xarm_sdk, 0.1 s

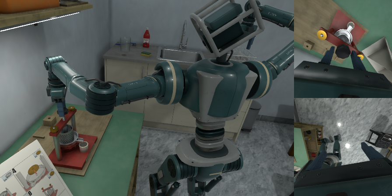R 292 -297 1291, 0 0 -100, 0 -100 0, 110. L 137 643 1044, 0 0 -100, -100 1 0, 52. Base. Camera -639 503 1533, 84 -26 -49, -25 -97 8
right.set_servo_cartesian([292.0, -297.3, 1290.6, -180.0, 0.0, -0.1])
right.set_gripper_position(850)
left.set_servo_cartesian([137.1, 643.0, 1044.2, 179.9, -0.2, -90.3])
left.set_gripper_position(406)
base.move(0.0, 0.0, 0.0)

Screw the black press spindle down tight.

right.set_servo_cartesian([292.1, -297.1, 1291.0, -180.0, 0.0, -0.1])
left.set_servo_cartesian([137.0, 643.0, 1044.2, 179.9, -0.2, -62.8])
base.move(-0.1, 0.0, 0.0)
